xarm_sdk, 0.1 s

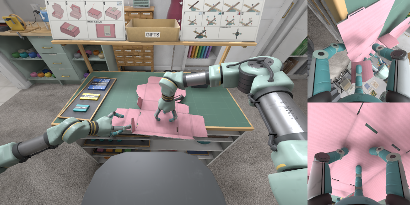R 496 -62 18, 0 2 -100, -100 7 1, 58, tips 0 -37 146, 32 19 146, -32 18 146. L 440 163 23, 50 -61 -61, 86 31 40, 74, tips 0 45 146, 39 -22 147, -39 -23 146. Base. Head 0 46. Camera 101 2 545, 69 0 -72, 0 -100 0
right.set_servo_cartesian([496.4, -62.3, 17.6, 179.6, 1.0, -94.1])
right.set_gripper_position(349)
right.move_thumb(0.0, -37.3, 146.5)
right.move_index(32.3, 18.7, 146.2)
right.move_middle(-32.0, 18.2, 146.4)
left.set_servo_cartesian([440.1, 163.2, 22.5, 146.8, 43.1, 85.5])
left.set_gripper_position(442)
left.move_thumb(0.0, 45.1, 146.5)
left.move_index(38.8, -22.4, 146.5)
left.move_middle(-39.0, -22.5, 146.2)
base.move(0.0, 0.0, 0.0)
head.move(0.0, 46.0)

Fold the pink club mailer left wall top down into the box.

right.set_servo_cartesian([496.3, -63.2, -0.2, 180.3, 3.0, -93.7])
right.set_gripper_position(376)
right.move_index(39.5, 18.9, 151.2)
right.move_middle(-31.5, 18.1, 146.7)
left.set_servo_cartesian([448.0, 161.0, 35.1, 146.9, 43.0, 85.6])
left.set_gripper_position(445)
left.move_thumb(0.0, 45.3, 146.5)
left.move_index(38.6, -22.7, 146.5)
left.move_middle(-39.4, -22.6, 146.2)
